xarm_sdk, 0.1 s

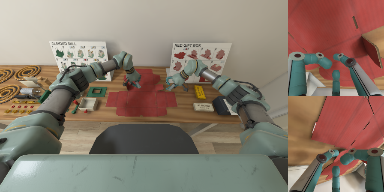R 570 -184 39, -1 51 -86, 1 86 51, 9, tips 0 0 146, 17 9 109, -16 9 109. L 585 49 50, -1 -24 -97, 0 97 -24, 9, tips 0 0 146, 16 -9 109, -17 -9 109. Base. Head 0 55. Camera 100 -2 617, 57 0 -82, 0 -100 0
right.set_servo_cartesian([569.9, -183.7, 39.0, 149.6, -0.6, -180.0])
right.set_gripper_position(56)
right.move_thumb(0.0, 0.1, 146.4)
right.move_index(16.8, 9.5, 108.7)
right.move_middle(-16.3, 9.2, 108.7)
left.set_servo_cartesian([585.1, 49.3, 49.9, -165.9, -0.6, 179.7])
left.set_gripper_position(56)
left.move_thumb(0.0, 0.0, 146.4)
left.move_index(16.3, -9.5, 108.6)
left.move_middle(-16.7, -9.2, 108.5)
base.move(0.0, 0.0, 0.0)
head.move(-0.1, 55.1)

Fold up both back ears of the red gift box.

right.set_servo_cartesian([597.9, -180.9, 17.0, 149.9, -0.4, -180.2])
right.set_gripper_position(57)
right.move_index(16.8, 9.6, 108.9)
right.move_middle(-16.3, 9.4, 109.2)
left.set_servo_cartesian([597.1, 45.3, 18.2, -166.0, -0.2, 179.8])
left.move_thumb(0.0, 0.5, 146.6)
left.move_index(16.4, -9.7, 108.8)
left.move_middle(-16.8, -9.2, 108.4)
base.move(-0.1, 0.0, 0.0)
